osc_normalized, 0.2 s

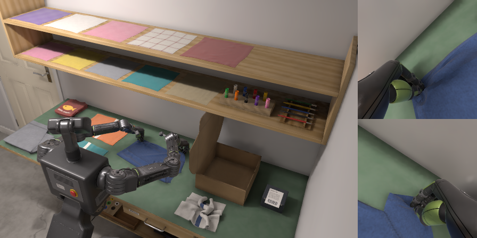R 687 -228 15, 4 -2 -100, 98 -21 4, 0, tips 14 52 119, 24 55 125, 3 57 125, -13 51 122, -28 53 109. L 660 77 17, 5 -3 -100, -98 21 -6, 0, tips 15 -51 123, 22 -55 127, 4 -48 126, -13 -47 122, -28 -49 109. Base. Camera -696 -920 1384, 73 37 -58, 46 -89 0

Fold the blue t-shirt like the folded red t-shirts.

[-0.003, 0.000, 0.014, 0.000, 0.000, 0.000, 1.00, 0.001, 0.009, -0.001, 0.000, 0.000, 0.000, 0.000, 0.000, 0.000, 0.000, -0.008, -0.006, 0.000, 0.000, 0.000, 0.001, 0.001, 0.011, 0.000, 0.000, 0.000, 1.00, 0.012, -0.085, -0.064, -0.006, 0.050, -0.033, 0.002, 0.027, -0.019, 0.000, 0.000, 0.000, 0.000, 0.000, 0.000, 0.000, 0.000, 0.000]
